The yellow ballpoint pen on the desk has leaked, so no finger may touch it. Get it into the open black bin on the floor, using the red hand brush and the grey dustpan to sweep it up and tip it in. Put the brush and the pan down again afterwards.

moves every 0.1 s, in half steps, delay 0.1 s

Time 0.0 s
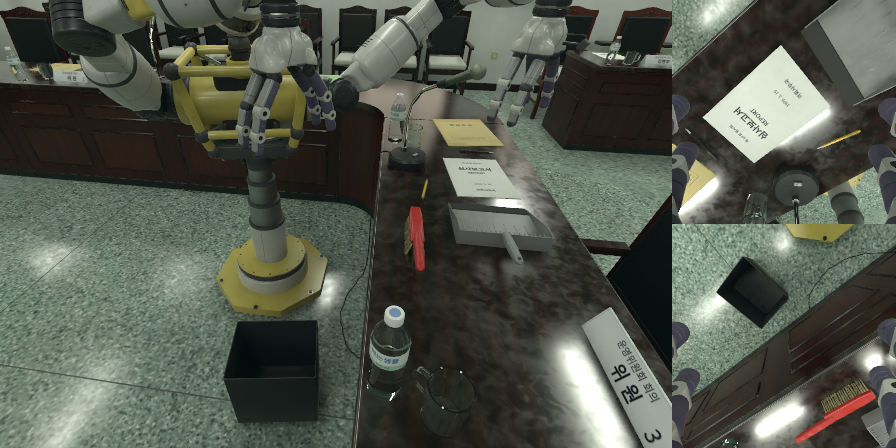C536 R471585464500600500572500570202t529383735i529616735m471616735r471384735e357526478 L639584512500600500428500430202t529617735i529383735m471383735r471617735e602519623

hold
R500496500 L500496500
R500488500e500488503 L500488500e511502503
R499476501e499474504 L500476500e518498504
R500466503e500464506 L501466501e518488504
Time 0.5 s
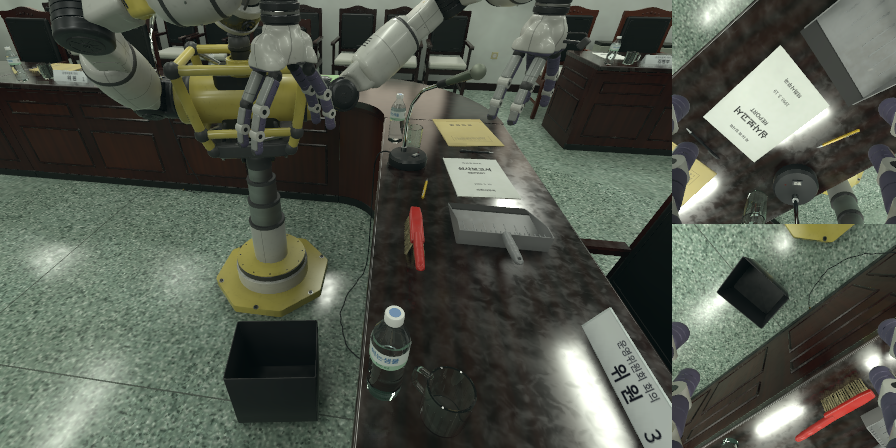C536 R471583464500600500572500570202t529383735i529616735m471616735r471384735e357525478 L639582512500600500428500431202t529617735i529383735m471383735r471617735e603519623

R499458501e501458507 L499460501e516480501
R501452499e501456507 L500452500e511474500
R501450499e501454507 L500450500e510470498
R500452500e501454507 L500452500e508466500
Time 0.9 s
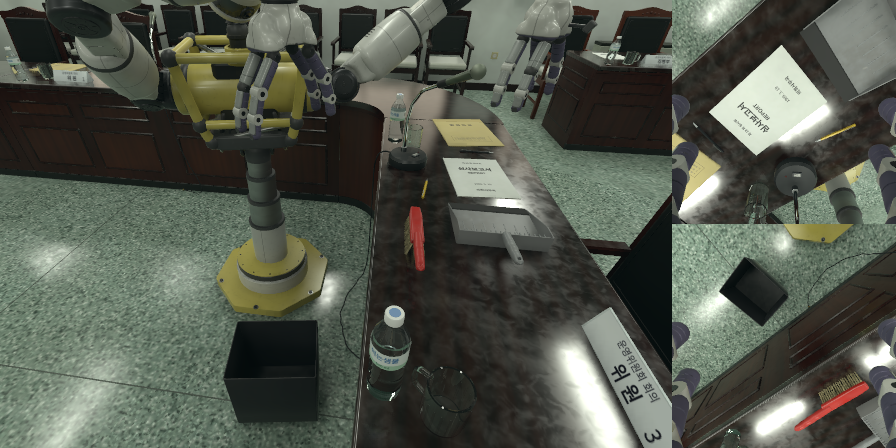C536 R471573464500600500572500570202t529383735i529616735m471616735r471384735e357516480 L639572513500600500428500430202t529617735i529383735m471383735r471617735e606515623

R500458500e499456504 L500458500e507466501
R500460500e500458503 L500460500e507466501
R500460500e500458503 L500460500e506466500
R500456500e499456504 L499458499e506466500
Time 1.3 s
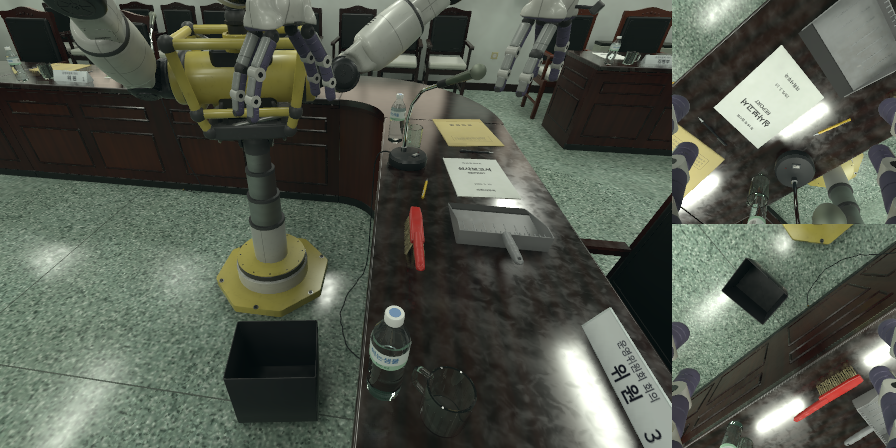C536 R471563464500600500572500570202t529383735i529616735m471616735r471384735e357507481 L639563513500600500428500430202t529617735i529383735m471383735r471617735e608508623

R500458500e500458503 L499460499e506466500
R500458500e500458503 L501460499e506466500
R500460500e500460503 L501460499e506466500
R500462500e499460501 L500460500e506466500
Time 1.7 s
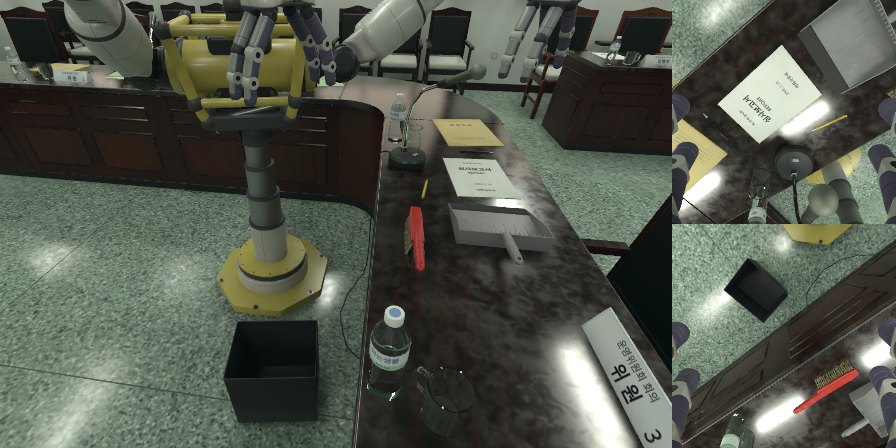C536 R471554464500600500572500570202t529383735i529616735m471616735r471384735e357497482 L639554512500600500428500430202t529617735i529383735m471383735r471617735e609500623

R500460500e499458501 L500458500e504464501
R499462499e500460500 L500460500e506466500
R501460499e500460500 L500460500e506466500
R501460499e500458500 L500462500e506466500
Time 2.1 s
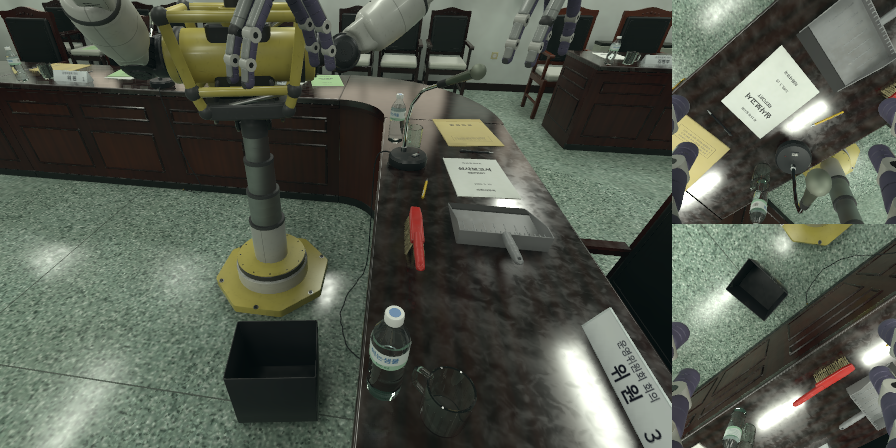C536 R471546464500600500572500570202t529383735i529616735m471616735r471384735e357488482 L639545512500600500428500430202t529617735i529383735m471383735r471617735e610492623

R500456500e499456501 L500458500e506464500
R499456501e499456501 L500456500e506464497
R500460500e499458501 L500460500e507468499
R501468499e499460499 L500466500e508470500
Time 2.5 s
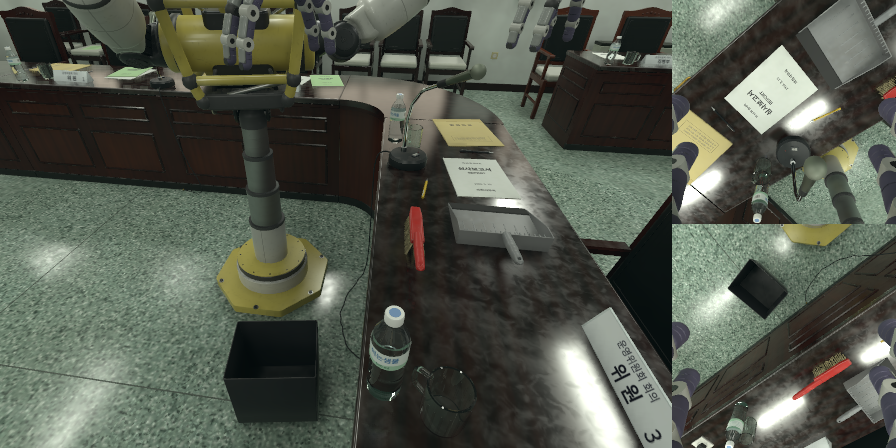C536 R471537464500600500572500570202t529383735i529616735m471616735r471384735e357479482 L639537512500600500428500431202t529617735i529383735m471383735r471617735e611485622

R500478500e499470496 L500478500e508480500
R500488500e497484497 L500490497e507492499
Le504502499
L500500500
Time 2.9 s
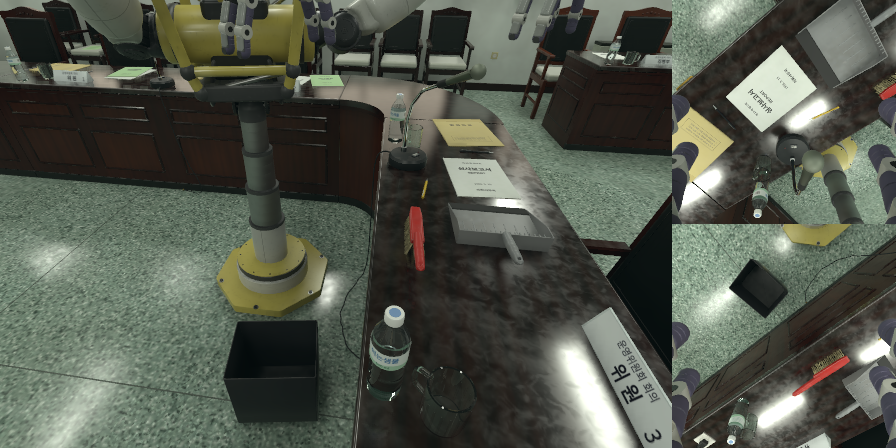C536 R471532464500600500572500570202t529383735i529616735m471616735r471384735e357473482 L639532512500600500428500430202t529617735i529383735m471383735r471617735e613480622

hold
hold
Rt500501500i500499500m500499500r500501500 Lt500499500i500501500m500501500r500499500
Rt500512500i500488500m500488500r500512500 L496504493500502500500t500488500i500512500m500512500r500488500e494490497
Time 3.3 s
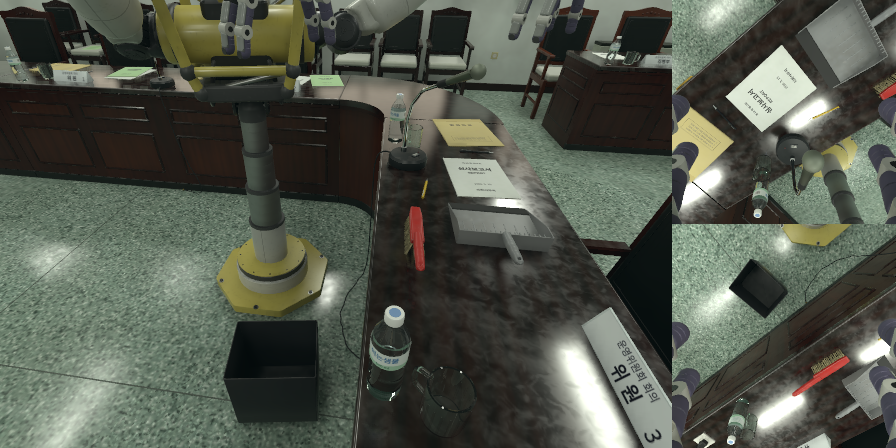C536 R471532464500600500572500570202t529383735i529616735m471616735r471384735e357473482 L639532512500600500428500430202t529617735i529383735m471383735r471617735e613481622

L489510486500504500500e487480496
R499500499t500510499i500490499m500490499r500510499 L477518475500506500500t500490500i500511500m500511500r500489500e484472490
Rt500506499i500490499m500490499r500510499 L468526464499508499500t500494500i500511500m500511500r500489500e491482483
Rt500505500i500489500m500489500r500511500 L458538451499512499500t500495500i500511500m500511500r500489500e501494476
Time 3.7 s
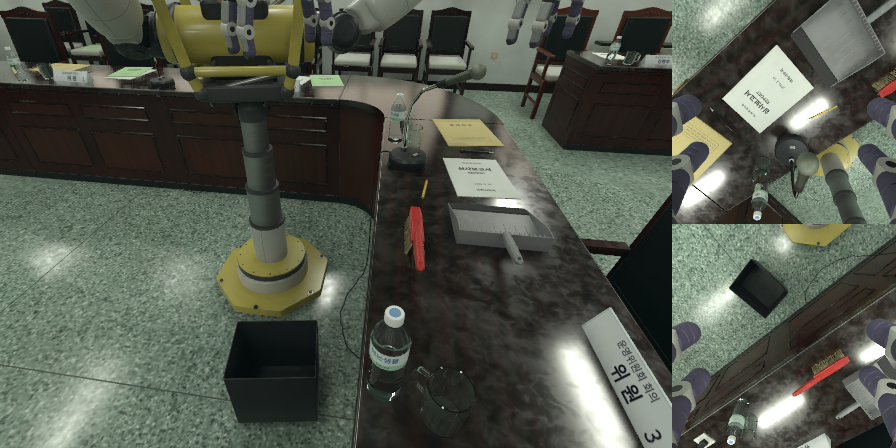C536 R471532464500600500572500570179t529397734i529602735m471602735r471398735e357473482 L635535508500600500426500433180t529603735i529398735m471398735r471602735e611477621

Rt500506500i500488500m500488500r500512500 L450546443497516500500t500495500i500511500m500511500r500489500e508504469
Rt500508500i500488500m500488500r500512500 L445550436497516500500t500493500i500511500m500511500r500489500
Rt500508500i500488500m500488500r500512500 L441552431496518501500t500492500i500511500m500511500r500489500
Rt500508500i500488500m500488500r500512500 L440552430494518500500t500492500i500511500m500511500r500489500
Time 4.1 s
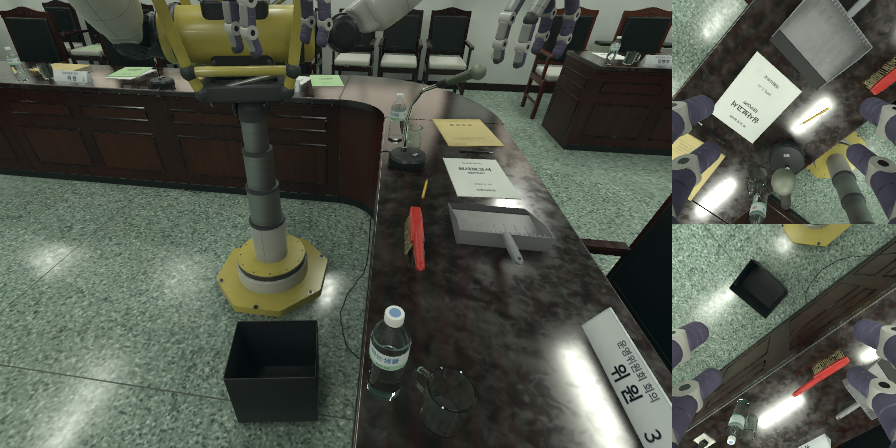C536 R471532464500600500572501570154t529407734i529587734m471587734r471413734e357473482 L625545496501600501419501442157t529594735i529412735m471412735r471587735e611475613

Rt500508500i500488500m500488500r500512500 L440554430494518500500t500492500i500511500m500511500r500489500
Rt500509500i500488500m500488500r500512500 L438554431496518501500t500491500i500511500m500511500r500489500e512518450
Rt500510500i500488500m500488500r500512500 L441552431494518503500t500491500i500511500m500511500r500489500e514520449
Rt500510500i500488500m500488500r500512500 L441554431494518503500t500490500i500512500m500512500r500488500
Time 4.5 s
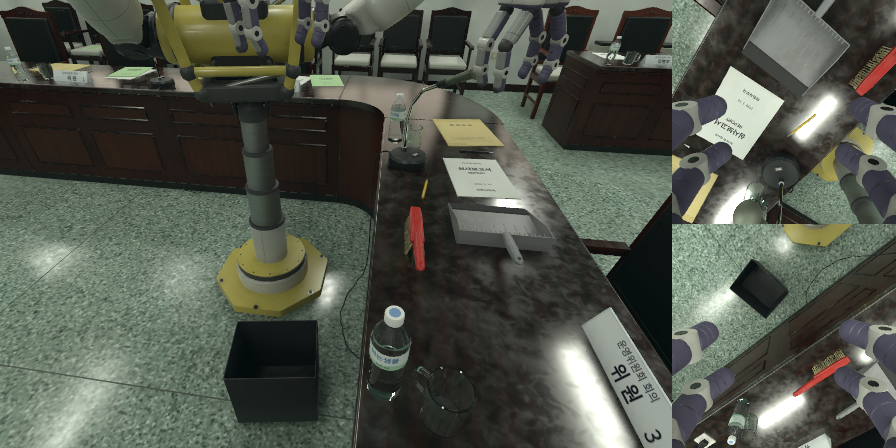C536 R471532464500600500572501570128t529418734i529572734m471572734r471428734e357473482 L611556481502600500411502454131t529583735i529426735m471426735r471574735e612475600

Rt500510500i500488500m500488500r500512500 L440552430493518501500t500490500i500512500m500512500r500488500
Rt500510500i500488500m500488500r500512500 L437552430493516501500t500490500i500512500m500512500r500488500
Rt500511500i500488500m500488500r500512500 L440552430493518501500t500491500i500512500m500512500r500488500
Rt500512500i500488500m500488500r500512500 L441552431494518503500t500489500i500512500m500512500r500488500
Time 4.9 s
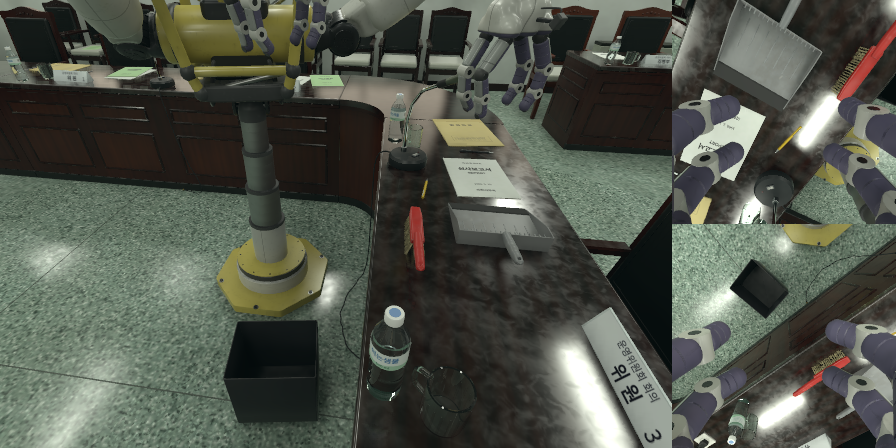C536 R471532464500600500572501570100t529431734i529557734m471557734r471443734e357473482 L598568465503600498406502465104t529570735i529441735m471441735r471559735e610474586

Rt500512500i500488500m500488500r500512500 L443552433494518503500t500489500i500512500m500512500r500488500
Rt500512500i500488500m500488500r500512500 L441552431493518501500t500488500i500512500m500512500r500487500
Rt500512500i500488500m500488500r500512500 L440552430493518501500t500488500i500513500m500513500r500487500
Rt500512500i500495500m500495500r500505500 L440552430493518501500t500487500i500506500m500506500r500494500
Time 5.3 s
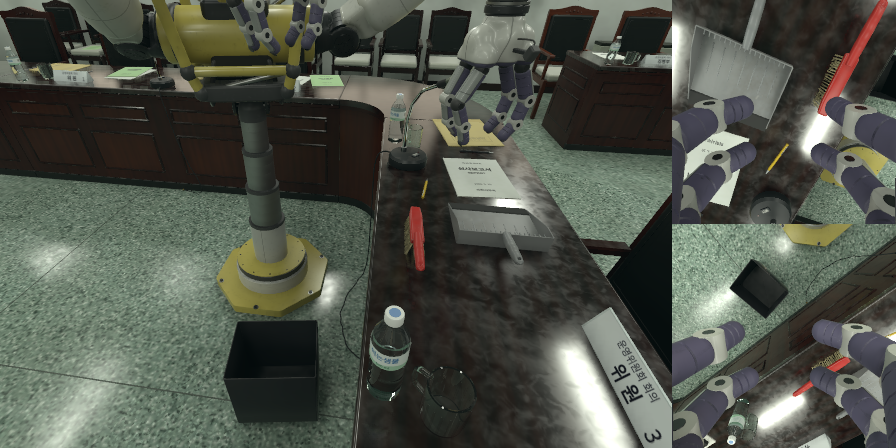C536 R471532464500600500572501570069t529447734i529542734m471542734r471458734e357473482 L585580451502600497402502479074t529555735i529456735m471456735r471543735e605473569

Rt500512500i500496500m500496500r500504500 L441552431493516501500t500487500i500506500m500506500r500495500
Rt500506500i500499500m500499500r500501500 L440552430494518500500t500487500
Rt500503499i500491498m500491498r500509498 L440550430494518500500t500496499i500509498m500509498r500491498e482526429
Rt500504500i500499500m500499500r500501500 L438552429493518501500t500496500i500501500m500501500r500499500e488538432
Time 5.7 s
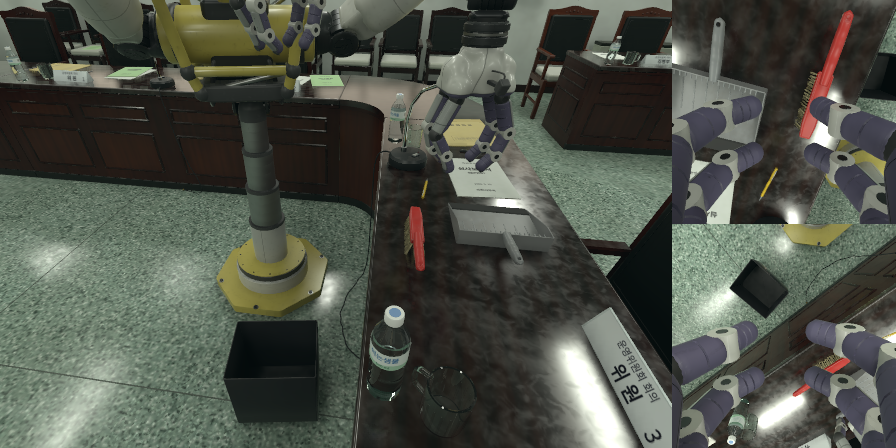C536 R471532464500600500572501570051t529460734i529536734m471536734r471464734e357473482 L572591436502600496400502492049t529538735i529464735m471464735r471536735e599474551

Rt500505499i500495499m500495499r500505499 L444554431493518501500i500499500m500499500e496550435
Rt500510498i500489497m500489497r500511497 L445554433494518503500t500497500e492550434
R500500500t500501501i500503501m500503501r500497501 L447556434496516501500r500501500e481538437
L454560444494514500500
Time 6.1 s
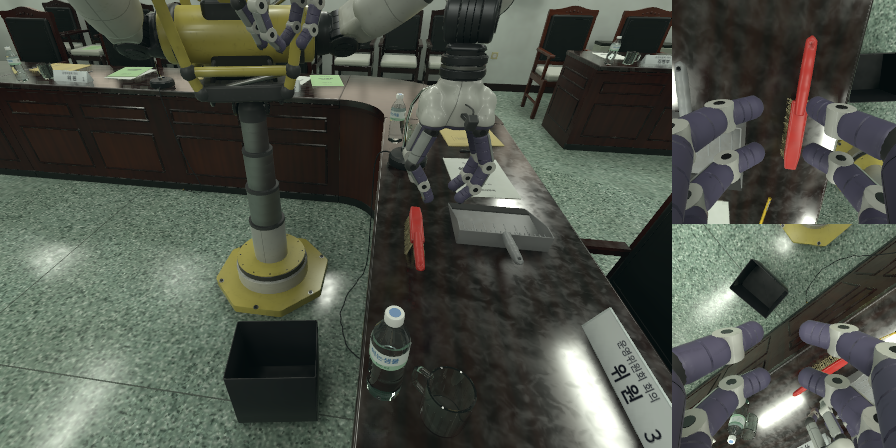C536 R471532464500600500572501570033t529468733i529527732m471527732r471473732e357473482 L560603421501600495400502505046t529536735i529465734m471465734r471535735e595483534

L464560454493510501500
Rt500499500 L476556468493508501500
L484548476
L491536486496502501500
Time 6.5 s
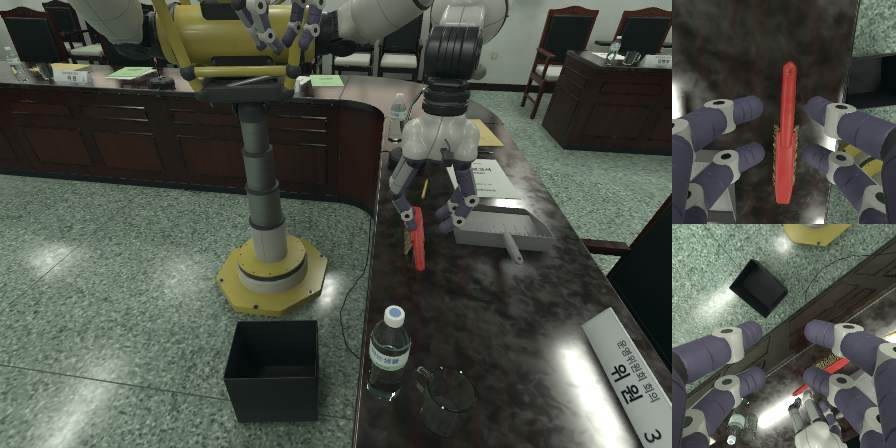C536 R471532464500600500572500570045t529465735i529535735m471535735r471465735e357473482 L553615413501600494401502512046t529536735i529464734m471464734r471536735e589489522

L500524494
L503510497
hold
hold
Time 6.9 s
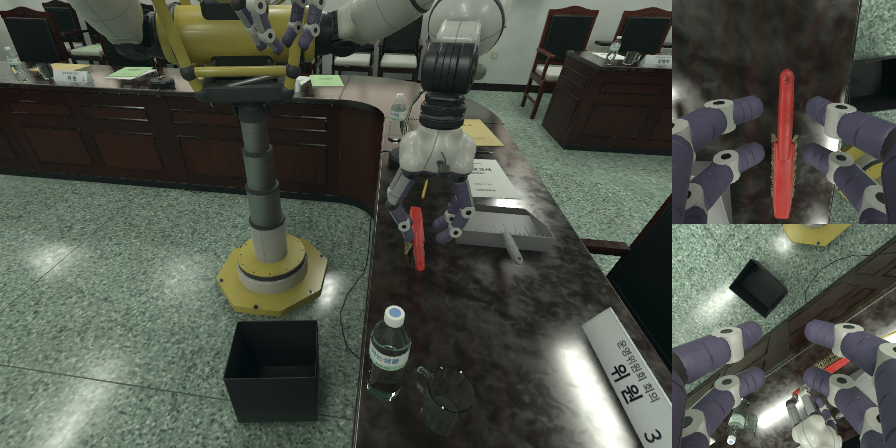C536 R471532464500600500572500570045t529464735i529535735m471535735r471465735e357473482 L552621411501600492401502513046t529536735i529464734m471464734r471536735e588491520

hold
L499510501
L497524503500502500500
L497540503
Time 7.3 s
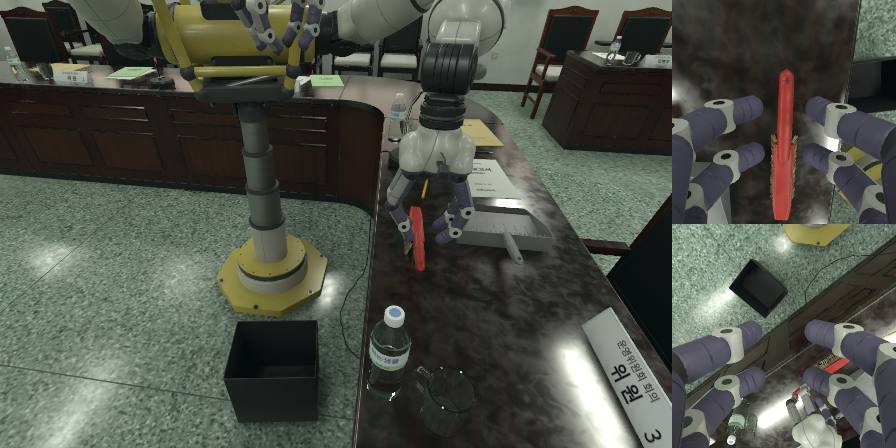C536 R471532464500600500572500570045t529464735i529535735m471535735r471465735e357473482 L552622411501600492401502513046t529536735i529464734m471464734r471536735e588492520

L499548499
L500550497
L500548497
L500538497
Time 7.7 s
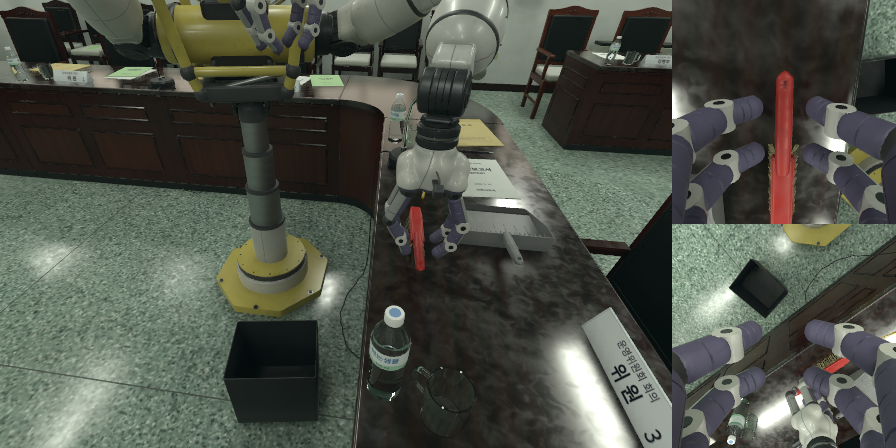C536 R471532464500600500572500570045t529464735i529535735m471535735r471465735e357473482 L551632411501600492401502514046t529536735i529464734m471464734r471536735e588495517

L500528497
L500518497
L500510500e506510500
L500504500
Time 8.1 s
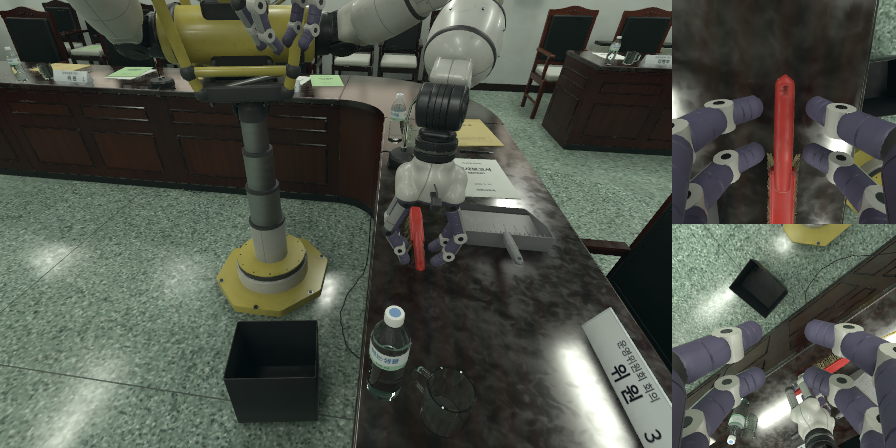C536 R471532464500600500572500570045t529464735i529535735m471535735r471465735e357473482 L551638410501600492401502514046t529536735i529464734m471464734r471536735e587498514

hold
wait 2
Lt500495500i500505500m500505500r500495500
hold
Lt500495500i500505500m500505500r500495500
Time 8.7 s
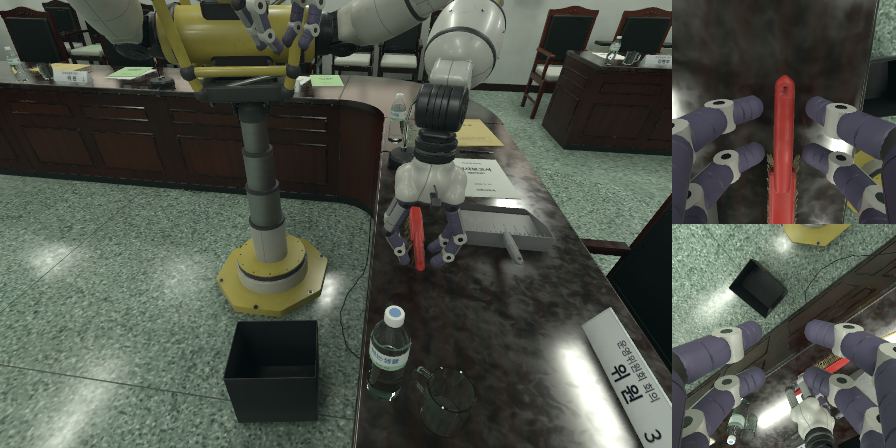C536 R471532464500600500572500570045t529464735i529535735m471535735r471465735e357473482 L551638410501600492401502514044t529534735i529465734m471465734r471535735e588499515

Lt500495500i500505500m500505500r500495500
Lt500495500i500505500m500505500r500495500
Lt500495500i500505500m500505500r500495500
Lt500495500i500505500m500505500r500495500
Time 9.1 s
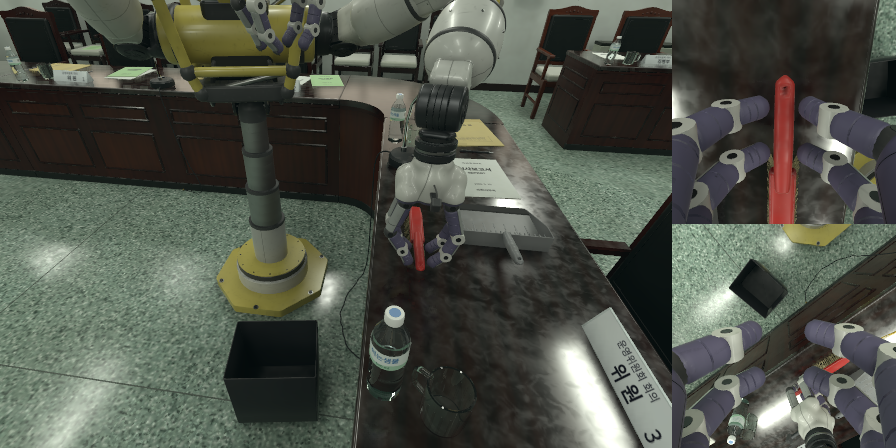C536 R471532464500600500572500570045t529464735i529535735m471535735r471465735e357473482 L551638410501600492401502514031t529528735i529471734m471471734r471529735e588499515

Lt500495500i500505500m500505500r500495500
Lt500495500i500505500m500505500r500495500
Lt500500499i500505500m500501500r500495500
Lt500496498i500505498m500505498r500496498
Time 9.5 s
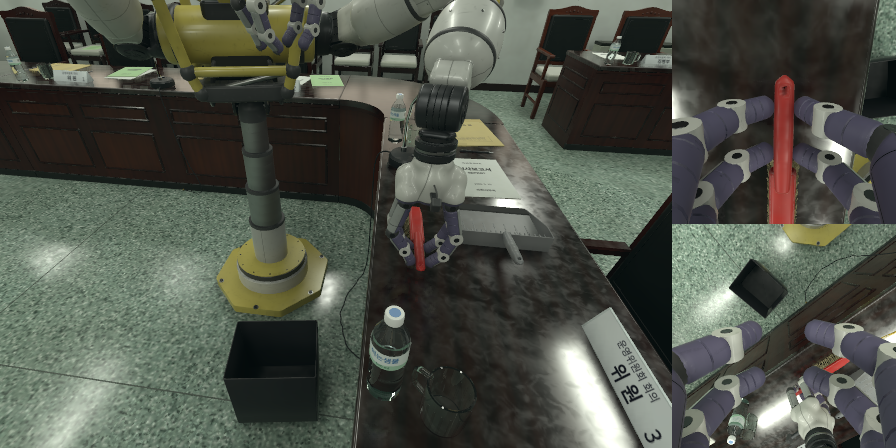C536 R471532464500600500572500570045t529464735i529535735m471535735r471465735e357473482 L551638410501600492401502514019t529522735i529477735m471477735r471522735e588499515

Lt500489496i500515494m500515494r500486494
Lt500481493i500524489m500525489r500476489
Lt500480492i500527488m500528488r500473488
L500496500i500527488
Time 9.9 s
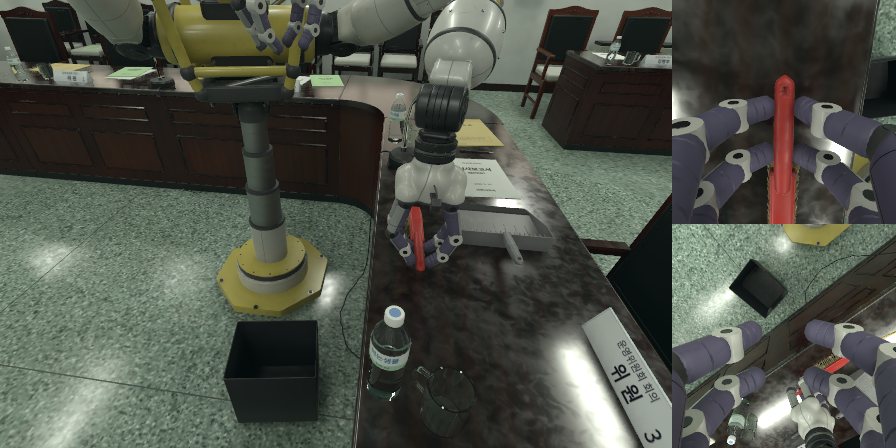C536 R471532464500600500572500570045t529464735i529535735m471535735r471465735e357473482 L551638410501600492401502514016t529521734i529479734m471479734r471520734e588499515

L500488500
L500474500
L500460500
L508446500
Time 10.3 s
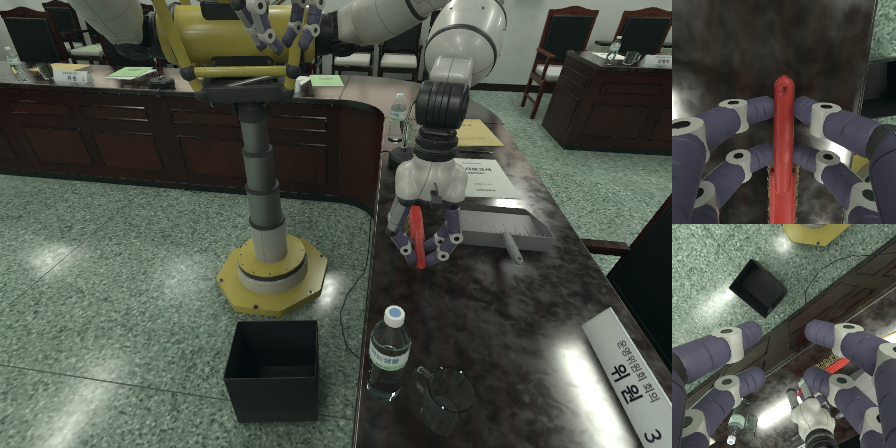C536 R471532464500600500572500570045t529464735i529535735m471535735r471465735e357473482 L551636410501600491401502514016t530520734i529479734m471479734r471520734e588498516

L523438500
L541438501
L559444502
L579452502
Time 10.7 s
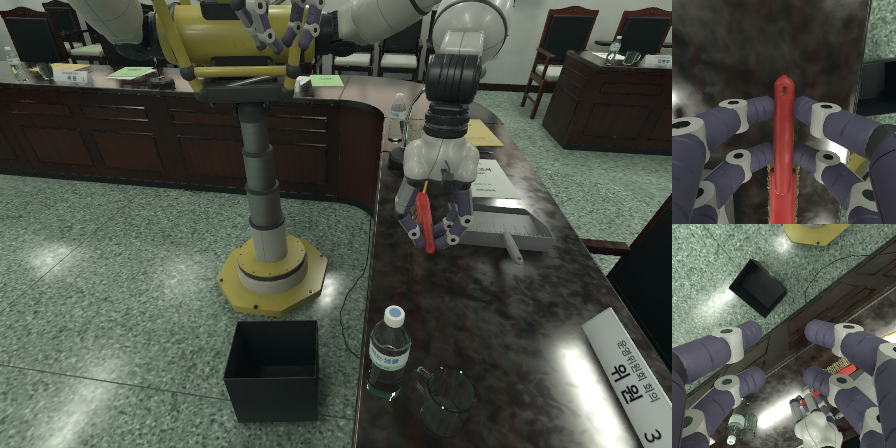C536 R471532464500600500572500570045t529464735i529535735m471535735r471465735e357473482 L555625410500600490401502514016t530520734i529479734m471479734r471520734e591494521

L593464502
L603476503e531518525
L606484503504500499500e530522521
L609492503
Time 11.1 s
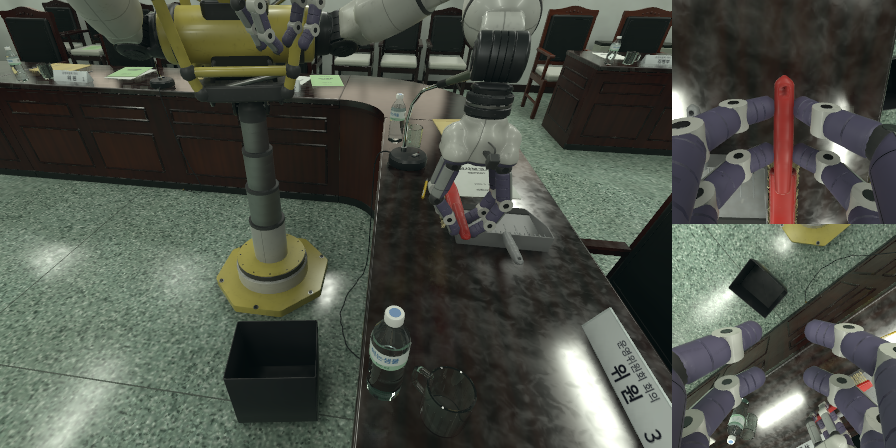C536 R471532464500600500572500570045t529464735i529535735m471535735r471465735e357473482 L575616411500600491401501514016t530520734i529479734m471479734r471520734e598495528

L608498502
L609504506
L609504503
L609504503
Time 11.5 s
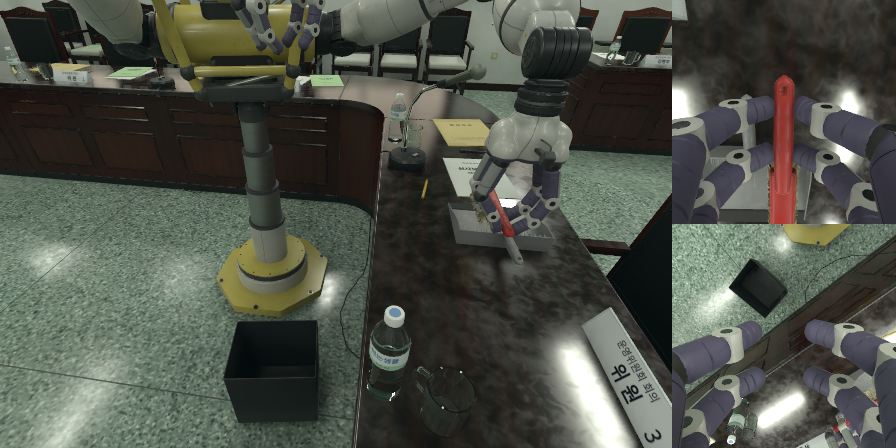C536 R471532464500600500572500570045t529464735i529535735m471535735r471465735e357473482 L599615412499600492401500514016t530520734i529479734m471479734r471520734e604500532

L606502503
L612504503501500496500e511534497
L612508503
L606516503
